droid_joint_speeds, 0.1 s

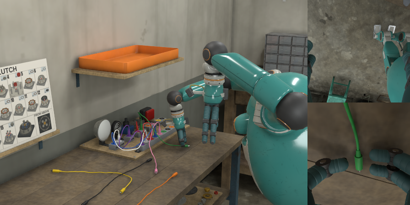R joints 74 69 -64 98 -93 89 -57, 452 -300 12, -18 -5 -98, 22 -98 1, 27, tips 0 -22 129, 12 22 130, -12 22 130. L joints 114 126 -59 134 -50 107 -48, 233 371 325, 0 0 -100, 0 -100 0, 126, tips 0 75 145, 12 -74 147, -12 -74 147. Torso joints 442. Base. Camera 77 1616 752, 25 -93 -26, -97 -26 0

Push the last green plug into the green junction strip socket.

[-0.03, -0.03, -0.02, -0.06, -0.04, -0.05, -0.03, 0.79, 0.000, 0.000, 0.000, 0.000, 0.000, 0.000, 0.000, 0.000, 0.000, 0.00, 0.00, 0.00, 0.00, 0.00, 0.00, 0.00, 0.00, 0.000, 0.000, 0.000, 0.000, 0.000, 0.000, 0.000, 0.000, 0.000, 0.000, 0.000, 0.000, 0.00]
